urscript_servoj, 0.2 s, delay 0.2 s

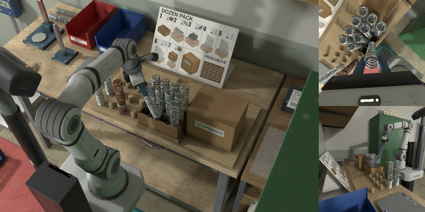R joints -6 -21 126 -11 68 54, 354 -30 300, 16 -15 -98, -71 -71 -1, 40. Torso joints 514. Base. Camera -397 -576 1300, 54 34 -77, 49 -87 -5
servoj([-0.0991, -0.3663, 2.1914, -0.1948, 1.1784, 0.9460])
rq_move(163)
set_torso([0.514])
set_base([0.000, 0.000, 0.0000])

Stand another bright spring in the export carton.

servoj([0.0071, -0.3407, 2.1857, -0.2031, 1.1243, 0.8493])
rq_move(182)
